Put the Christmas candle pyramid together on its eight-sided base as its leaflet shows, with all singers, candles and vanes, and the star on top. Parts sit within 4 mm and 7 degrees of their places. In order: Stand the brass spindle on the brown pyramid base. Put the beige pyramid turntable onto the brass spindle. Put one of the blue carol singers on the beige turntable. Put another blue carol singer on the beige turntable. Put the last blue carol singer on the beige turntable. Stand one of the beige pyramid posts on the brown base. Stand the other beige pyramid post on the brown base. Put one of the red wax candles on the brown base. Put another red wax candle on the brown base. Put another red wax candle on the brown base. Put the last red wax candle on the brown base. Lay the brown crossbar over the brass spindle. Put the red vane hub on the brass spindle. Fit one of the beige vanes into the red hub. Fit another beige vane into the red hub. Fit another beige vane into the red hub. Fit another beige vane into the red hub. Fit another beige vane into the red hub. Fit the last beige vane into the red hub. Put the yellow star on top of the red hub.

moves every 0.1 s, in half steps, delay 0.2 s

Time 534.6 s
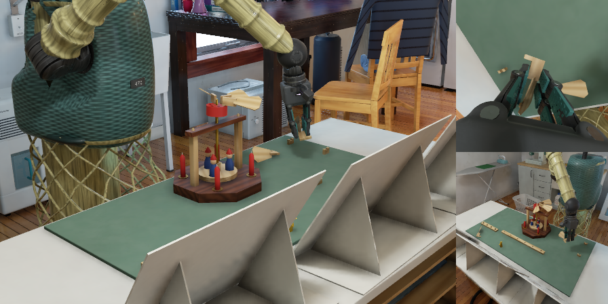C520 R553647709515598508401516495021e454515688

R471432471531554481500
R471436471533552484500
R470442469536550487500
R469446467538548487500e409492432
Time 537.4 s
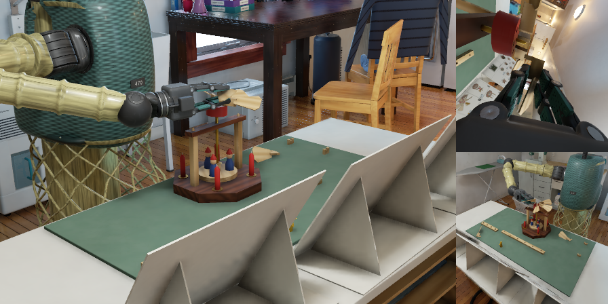C520 R494607649589498546496400503021e326579619

R503500501
hold
hold
hold
hold
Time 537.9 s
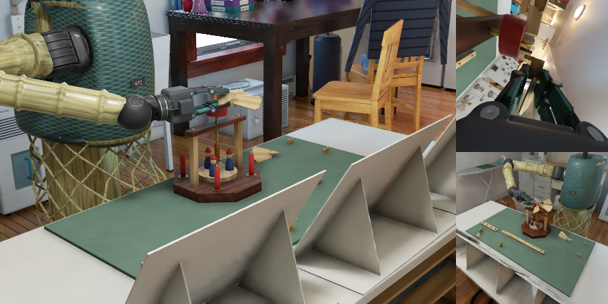C520 R494608649589498546496400503021e327580619

hold
R502500504
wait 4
R500502500
R500506500500502500500
R499510503
R499508503
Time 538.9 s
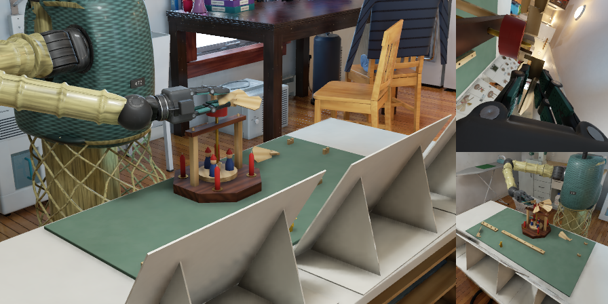C520 R494609649589498546496400503021e327580619

R501506502
R501506502
R500508500
R500510500
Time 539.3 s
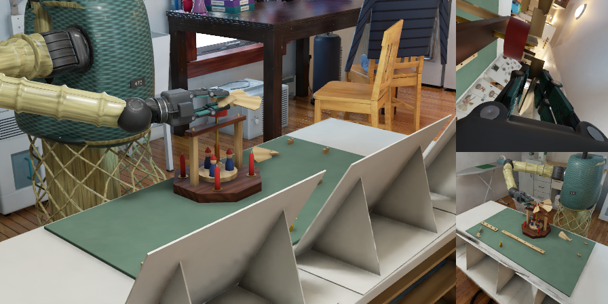C520 R494610649589498546496400503021e327581619

R501510502
R501510502
R501508502
R500508500
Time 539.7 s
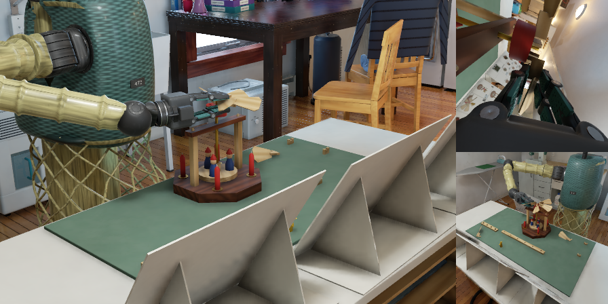C520 R494612649589498546496400503021e327582619

R500508500
R501506502
hold
hold
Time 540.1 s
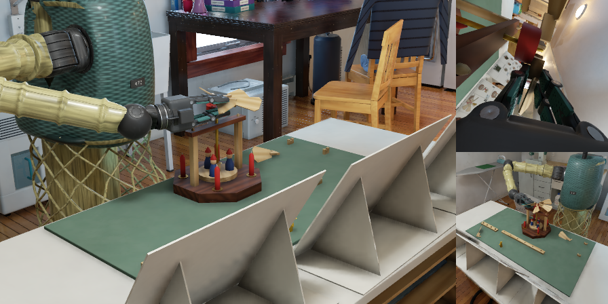C520 R494614649589498546496400503021e327582619

hold
R503498501499496498500
R507496501499490498500
R512496504500480500500
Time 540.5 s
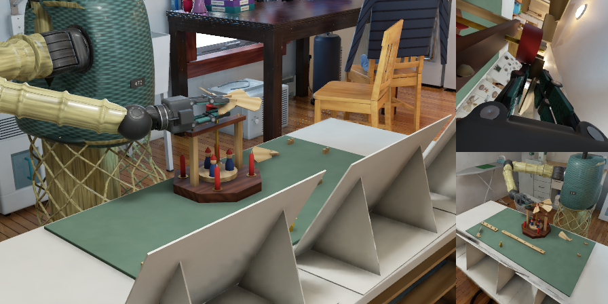C520 R494615649589498546496400503021e327583618

R515498505501474502500e546474490
R518500506498470501500e560478488
R518500508500466500500
R516500508501464502500
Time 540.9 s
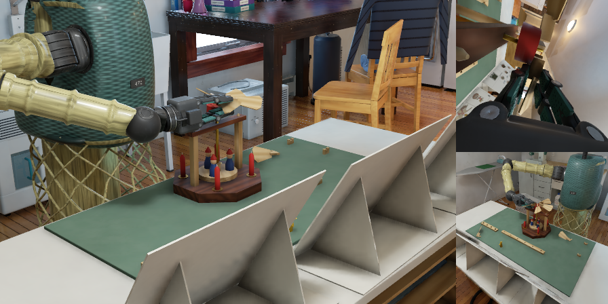C520 R496614650582497557495400502021e334579617

R517500510500466500500
R517498510500466500500
R515498511500464500500
R516500513500464500500
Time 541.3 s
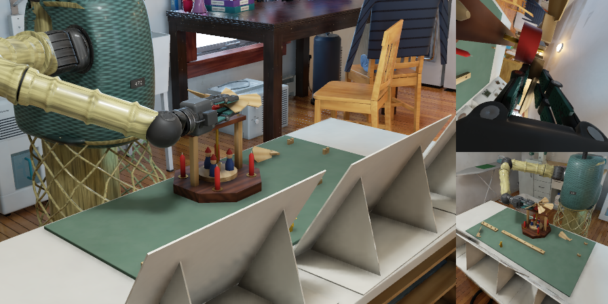C520 R499614651563497577494400501021e349573615

R516500513500466500500
R514498514500464500500e580500499
R513498516500464500500
R511500517500466500500
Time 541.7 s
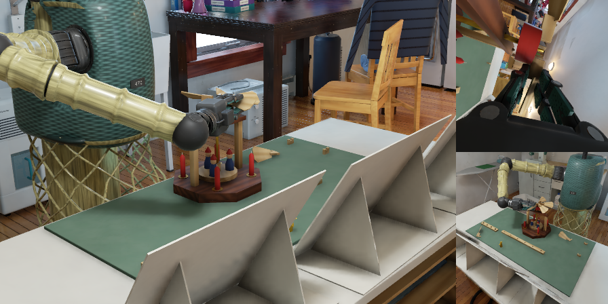C520 R502614654541497591495400500021e366570614

R511498515502470499500
R508498514502474499500
R507500512500478500500
R506500508500482500500
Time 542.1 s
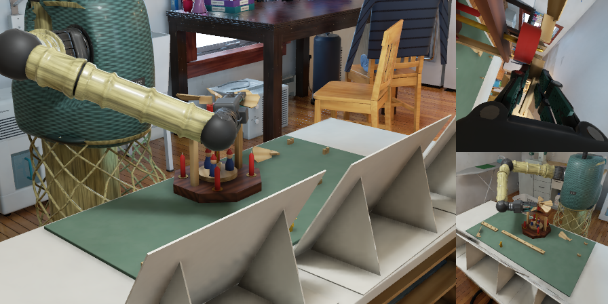C520 R505614657518497598495400498021e382570615

R504498509500486500500
R501498508499490498500
R502498506499494498500
hold
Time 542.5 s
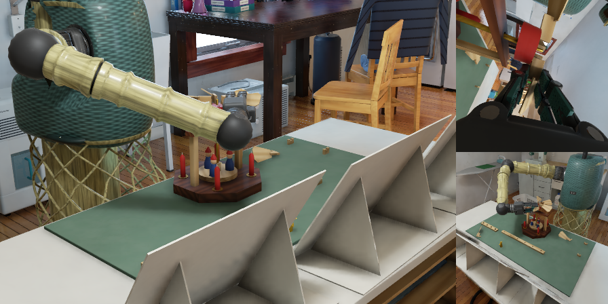C520 R506614658506497600495400497021e391570616

hold
hold
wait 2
R501500502500498500516
hold
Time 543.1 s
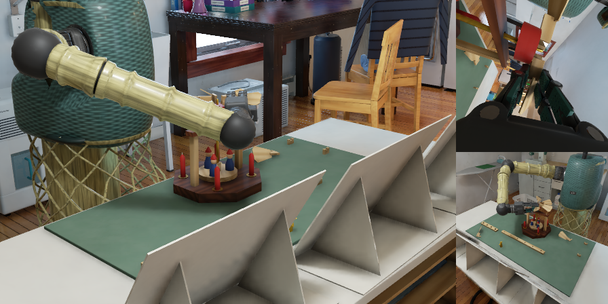C520 R506614659504497600494400497021e393570617

hold
hold
hold
hold
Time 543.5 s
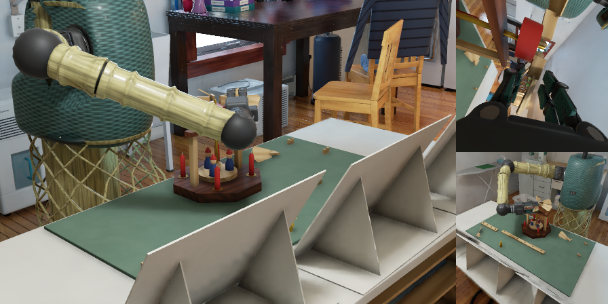C520 R506614659503497600494400497037e394570617

R499498483
R500496463
R500496452e504512498
R500494452
R501478461496500500500
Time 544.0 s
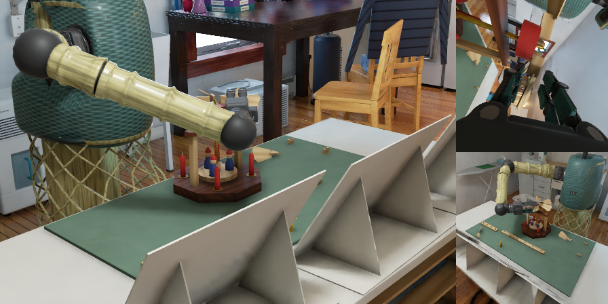C520 R506613655503497600494400497037e394570617

R506458474488498496500
R525434492476496495500
R545422505467494494500e539434525
R570438523462492492500e562436535
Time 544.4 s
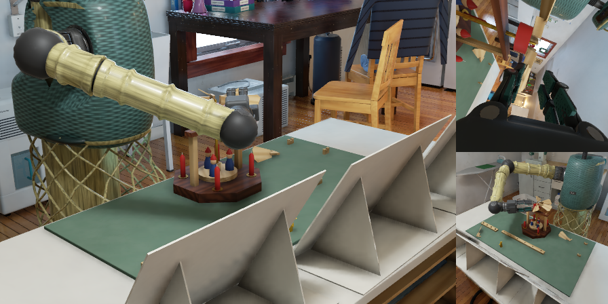C520 R506609646503501600493400501037e394569617

R587470538459492489500e583440544
R589506554455490490500e586450547
R581530564452490489500
R568550569450488490500
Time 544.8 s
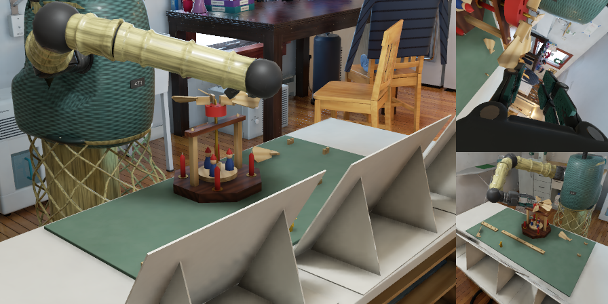C520 R520597649499527596487405527037e407555625

R557560574450486488500
R543570578448486489500e550444553
R532572578446484490500e544444555
R521574576449484491500e542442559
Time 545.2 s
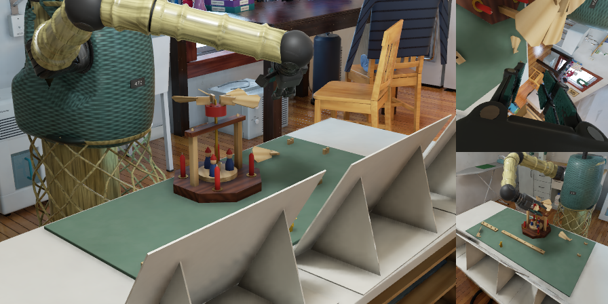C520 R535606664493559581476421556037e423545636

R512576577449482493500e545438568
R503576576449482493500e545434577
R497574577450482495500e549436586
R489574578451482496500e552438595
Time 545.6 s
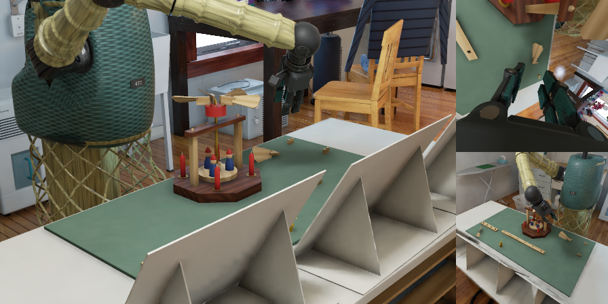C520 R540622680489585552463448577037e433533648

R484576576454482498500e557442606
R479574574456484499500e556448615
R476570573461484499500e557456622
R473566565465486499500e553468617
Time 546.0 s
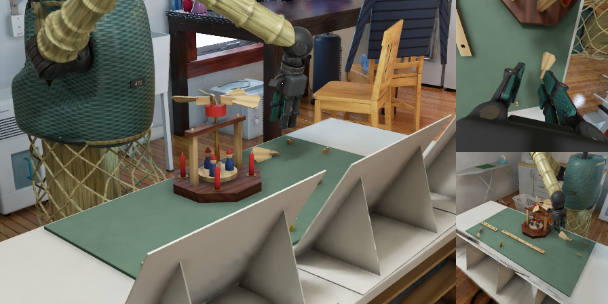C520 R539638697487598518451478584037e444521668

R472560557472488501500e547478608
R474552547483492501500e539482599
R479540537491498499500e530486583
R485530526496500500500e520496553
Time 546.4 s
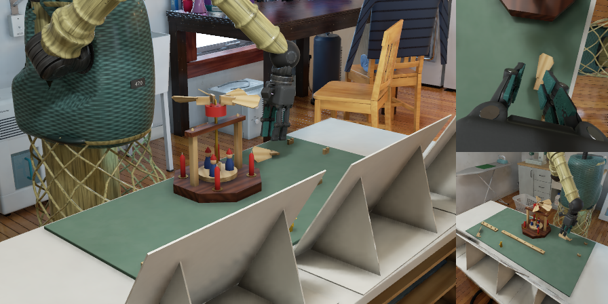C520 R533653712486599490442500581037e456514693

R490522513
R498512505
hold
hold
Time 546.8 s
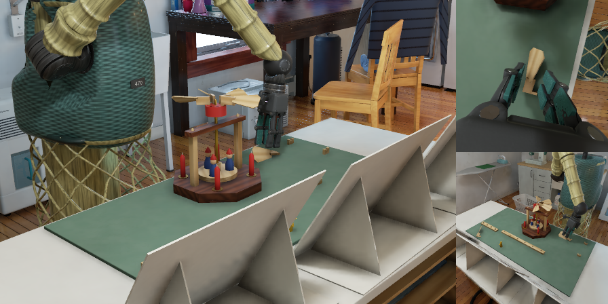C520 R530660717487598486441504581037e461513705

R500498500
hold
hold
hold
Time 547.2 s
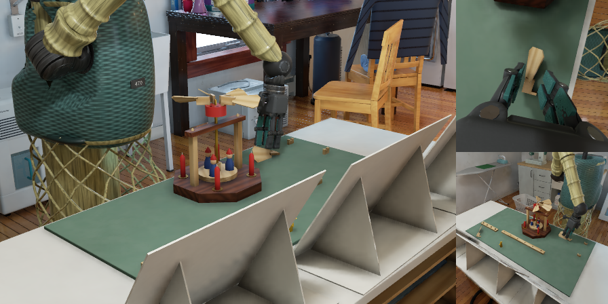C520 R530661718487598486441503581037e461513705

hold
hold
hold
R499500498
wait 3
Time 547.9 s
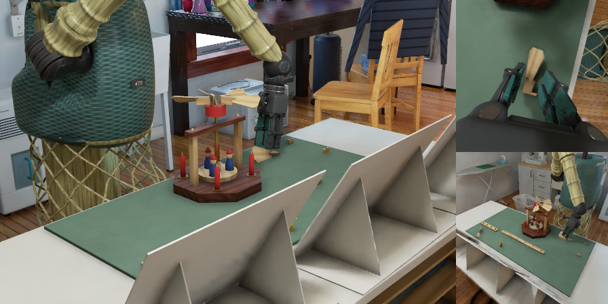C520 R530661717487598486441503581037e461513705

R500504500
R500510500500498500500
R500518500
R502522499
R503522501
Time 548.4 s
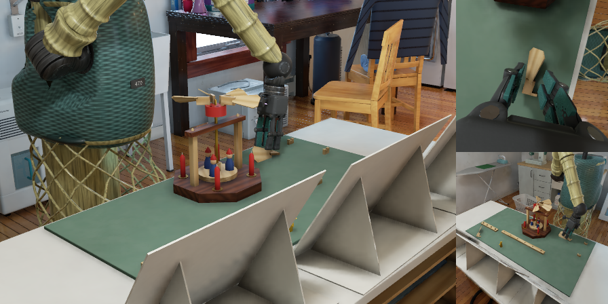C520 R530662717487598486441503580037e461513705

R500518500
R500512500
R500508500
hold
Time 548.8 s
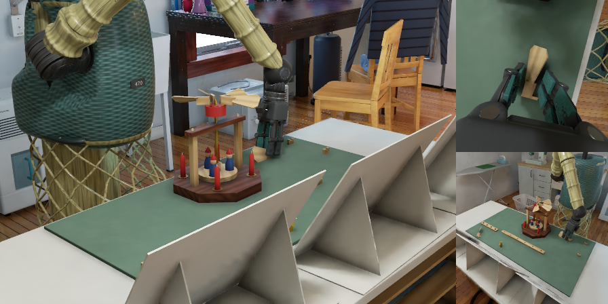C520 R530666717486598486440503580037e464516706

hold
R500500500500500500476
hold
hold
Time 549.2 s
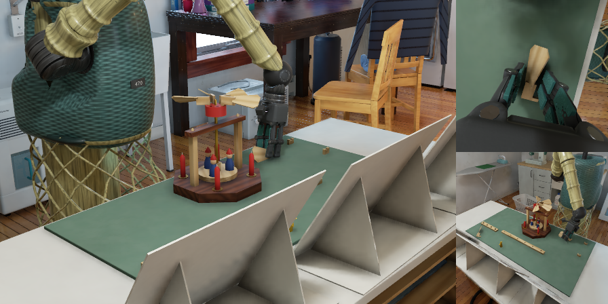C520 R530667717487598486440503580038e464517706

hold
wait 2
R500480500500500500490e490490491
R500460500e478476488
R499442498501496493500e462462487
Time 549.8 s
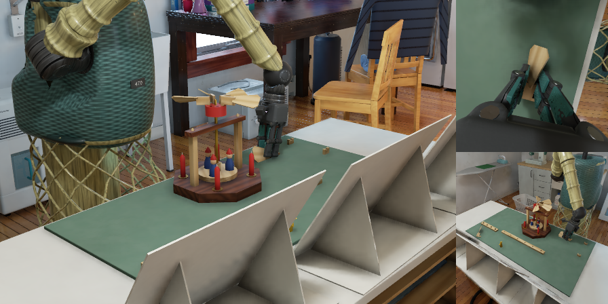C520 R530667717487598486440503580021e464517706

R499432498505490487500e448450489
R500412494507482480500e427426502
R497398488507476471500e410412511
R496392480507472465500e393412499
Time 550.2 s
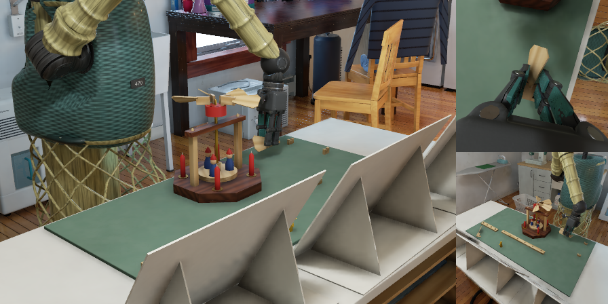C520 R530656717492599487438505578021e457509704

R495392472507468460500
R494398459506466456500
R490402450502466454500e369454435
R483406444500466452500
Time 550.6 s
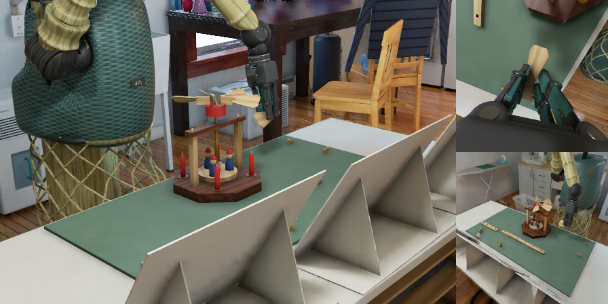C520 R530633713519598493426519564021e435491703

R478412437497466451500
R474424431495468450500
R471434430493472451500
R471446434492476456500
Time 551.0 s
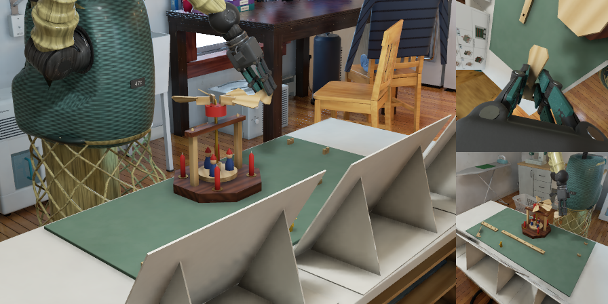C520 R527613700553585502424547545021e407483689

R468458438492480460500e438494487
R460464430489480457500
R453466422486480451500
R444472417486482450500
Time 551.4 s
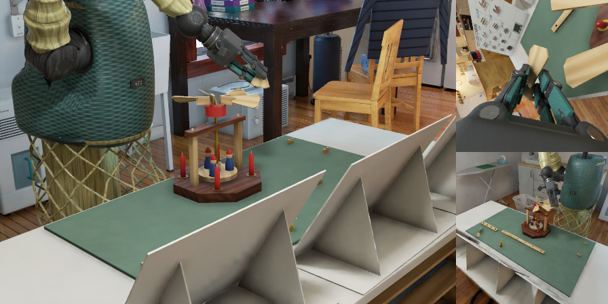C520 R520601686577563510437573528021e388481683

R437482411485484448500e427548411
R432496413484486450500e423566398
R430506419485488454500e423578393
R433520428487492458500
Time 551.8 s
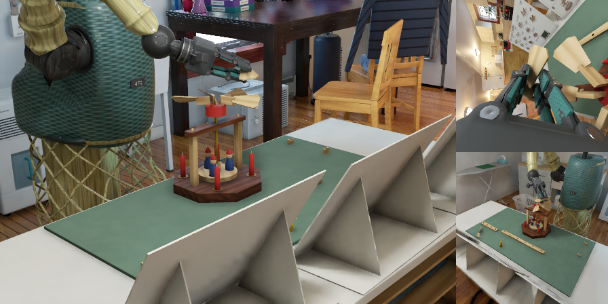C520 R508595668593533517465593512021e373486671

R442534438488494466500
R464546454493496477500
R485550474497498486500
R503542492
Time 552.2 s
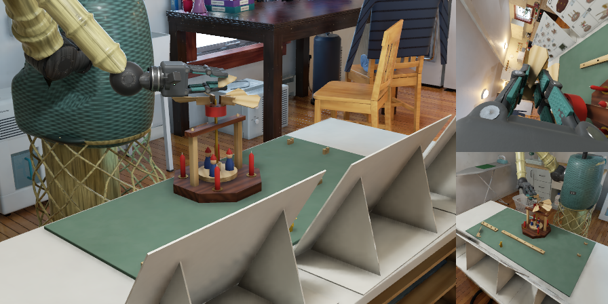C520 R493598653598505521495600500021e359503650

R513528499
R509512501
hold
R501500502
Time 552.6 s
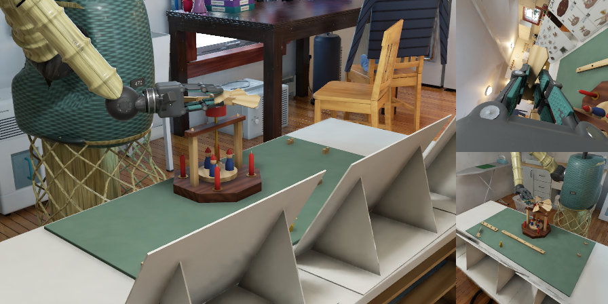C520 R492607649598499522501600499021e361512642

hold
hold
hold
hold
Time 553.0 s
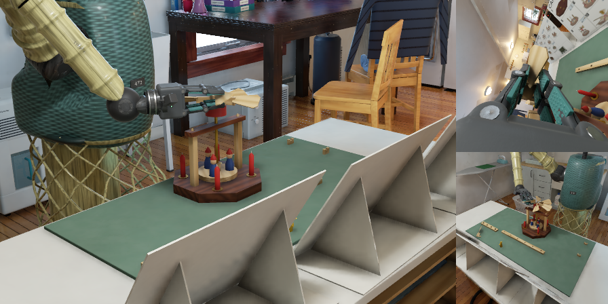C520 R492608649598500522501600499021e362512642

hold
R501502502497500499500
R501504502
R501506502
R501508502500498500500
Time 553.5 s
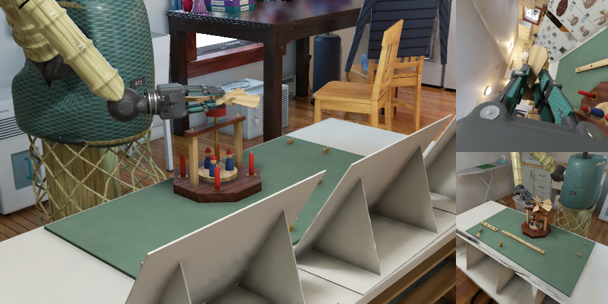C520 R492608649598500522501600498021e362512641

R501506502
R500506500
R500506500
R501510502
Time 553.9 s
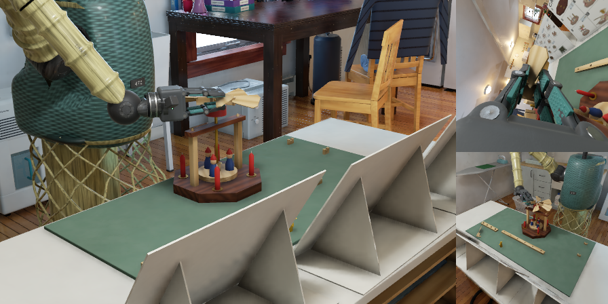C520 R492610650597499523501600497021e363513641

R501510502
R500510500
R500508500
R500508500
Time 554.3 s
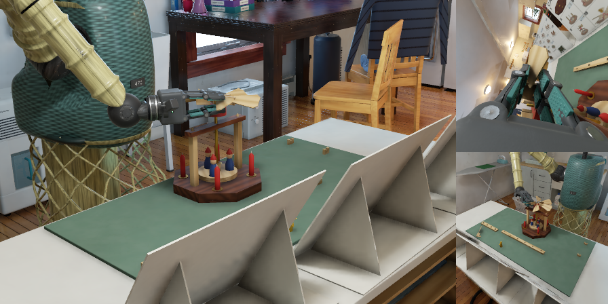C520 R492612650597499523501600498021e364515640

R501508502
R501508502
hold
hold
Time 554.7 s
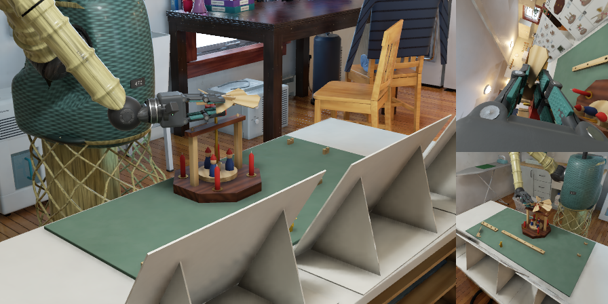C520 R492613650597499523501600497021e365516639

hold
R500500500500500500516
hold
hold
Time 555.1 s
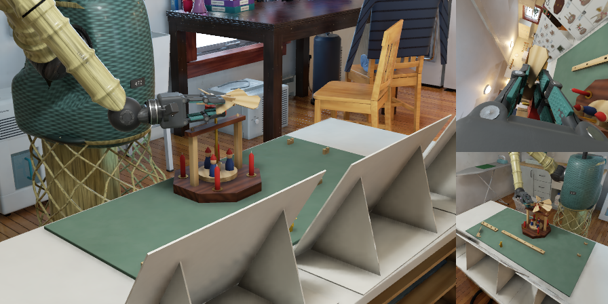C520 R492614650597499523501600498021e365516638

hold
hold
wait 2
R483498496
R468498485503502503500
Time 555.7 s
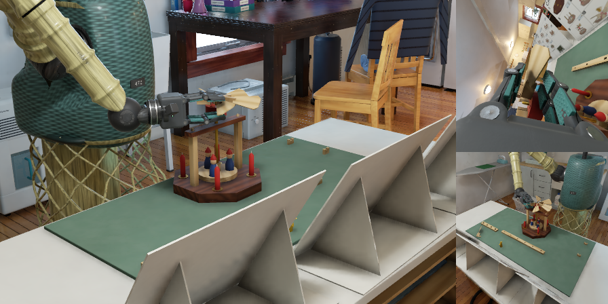C520 R492614649597499523501600498037e365516638

R466506455510508509500
R478520427518512517500
R490534407524518522500
R496538400528524525500
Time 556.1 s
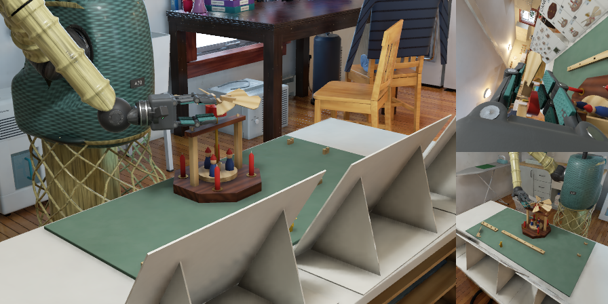C520 R486615643598503519497600503037e360515639

R497542398532530526500
R500544396535534527481
R502548395537536526500
R502546395537538526500
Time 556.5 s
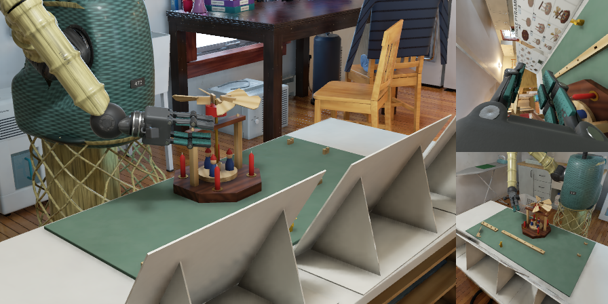C520 R485624621598518504482595527037e361514640

R503546397536542524500
R504546399534544520500
R504548399533546517500
R503550397532546515500
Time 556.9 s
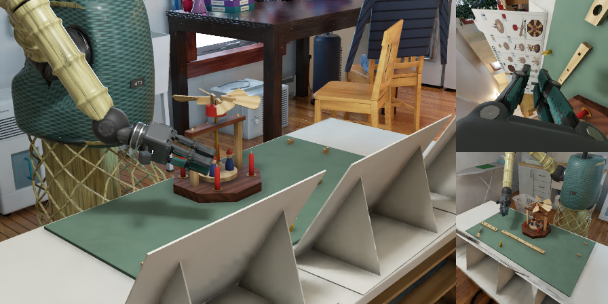C520 R485634599592536485478580557018e367515639

R504550399529546514500e568514496
R505548403526544511500e577514498
R507544413521538509500
R506542420516532507500
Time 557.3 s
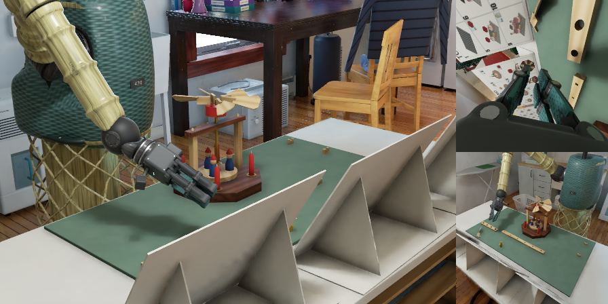C520 R485645577580551467493562578018e376519637

R503538434510524504500
R505532448505514502500
R503522466
R502516480
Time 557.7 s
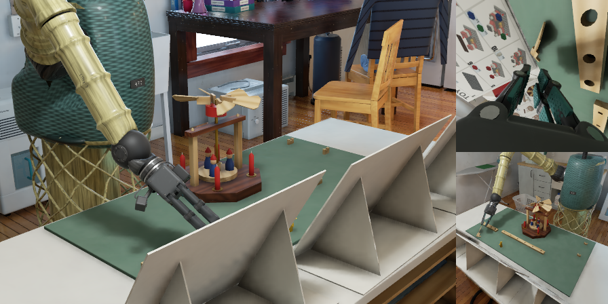C520 R486653562570558458506553584018e387525634

R501508491498502501500
hold
hold
hold
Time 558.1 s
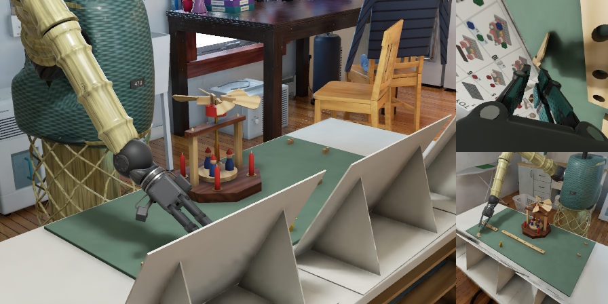C520 R487657556569558456509553584018e388529632

hold
hold
hold
hold
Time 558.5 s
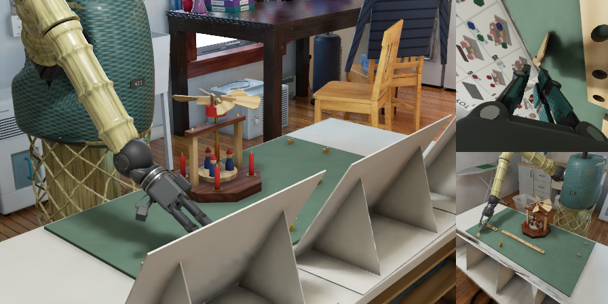C520 R486657556569558456509553584018e389529632

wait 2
R497504499
R497510497502500499500
R494520492e490520487
R490526487e491524484
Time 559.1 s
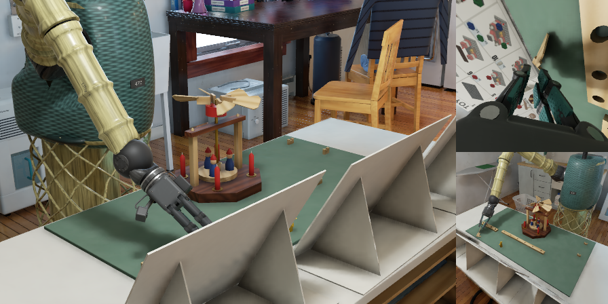C520 R486657556569558456509553584018e389529632

R490524487e491524484
R494518490e493520488
R495512493e496516491
R498508496e498510494
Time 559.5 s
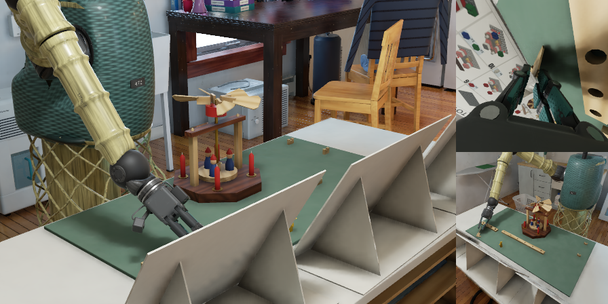C520 R484663553569558457509553585018e387534629

Re499504498
Re500502500
R498498501500500500482e500500500
hold
